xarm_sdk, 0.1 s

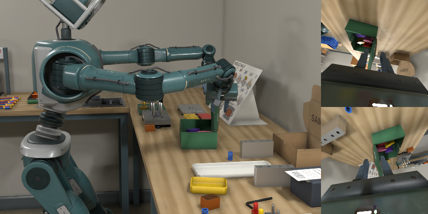R 589 -123 1030, 9 63 -77, -99 16 1, 34. L 629 224 1031, -8 -63 -77, 99 -10 -1, 34. Base. Camera 207 -1697 1386, 10 97 -21, 99 -10 0
right.set_servo_cartesian([589.4, -123.2, 1030.0, 179.1, 39.3, -100.0])
right.set_gripper_position(259)
left.set_servo_cartesian([629.0, 223.7, 1030.9, -179.1, 39.3, 84.7])
left.set_gripper_position(262)
base.move(0.0, 0.0, 0.0)

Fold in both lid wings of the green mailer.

right.set_servo_cartesian([593.2, -105.5, 1007.0, 179.1, 39.3, -98.0])
right.set_gripper_position(169)
left.set_servo_cartesian([630.4, 204.5, 1007.9, -179.6, 39.3, 83.1])
left.set_gripper_position(173)
base.move(-0.1, -0.2, 0.0)
